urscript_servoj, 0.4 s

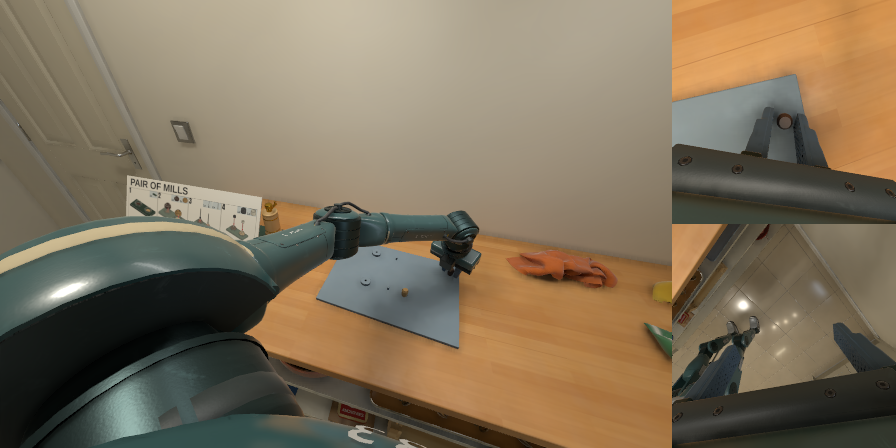R joints 134 4 110 78 41 82 110, 390 -546 1254, 0 0 -100, 0 -100 0, 110. L joints 67 20 -77 50 -121 62 32, 666 190 910, 35 -1 -94, -1 -100 0, 25. Torso joints 502. Base. Head 47 37. Camera 89 64 1445, 55 58 -60, 73 -68 0
servoj([2.3456, 0.0691, 1.9217, 1.3590, 0.7217, 1.4327, 1.9209]) # right
rq_move(0) # right
servoj([1.1666, 0.3488, -1.3354, 0.8657, -2.1064, 1.0814, 0.5559]) # left
rq_move(197) # left
set_torso([0.502])
set_base([0.000, 0.000, 0.0000])
set_head([0.8186, 0.6450])

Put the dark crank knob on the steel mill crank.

servoj([1.1669, 0.3474, -1.3353, 0.8616, -2.1058, 1.0811, 0.5538]) # left
rq_move(233) # left
set_base([0.000, 0.000, 0.0001])
set_head([0.8173, 0.6446])
